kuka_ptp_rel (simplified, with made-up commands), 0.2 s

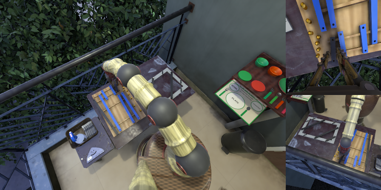R joints -43 63 21 49 0 46 15, 586 523 688, 0 0 -100, -48 88 0, 28. Torso joints 213. Base. Camera 40 205 1681, 42 4 -90, 10 -99 0

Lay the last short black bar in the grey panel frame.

PTP_REL {A1 0.00, A2 0.86, A3 -0.08, A4 -0.53, A5 0.00, A6 -0.25, A7 0.00}
